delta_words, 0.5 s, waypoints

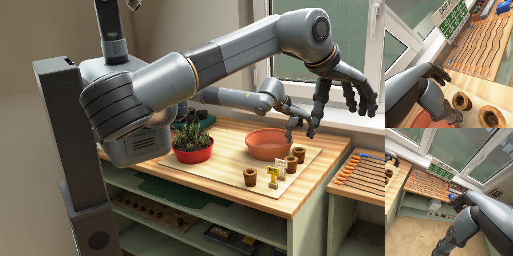R 273 316 745, 0 100 0, 90 0 44, 96, tips 17 -13 122, 29 106 123, 6 107 125, -18 107 121. L 329 607 1263, -1 100 -1, -94 -1 -34, 73, tips 17 -2 124, 28 -91 125, 6 -92 125, -13 -40 67. Base. Camera 1520, -4 39 92, 99 10 0

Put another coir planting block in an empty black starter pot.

R right 0t500500500i500500500m500500500r500500500 L down 42 tipaway 0 close 16t500492500i500509500m500510500r500500500 B500500500
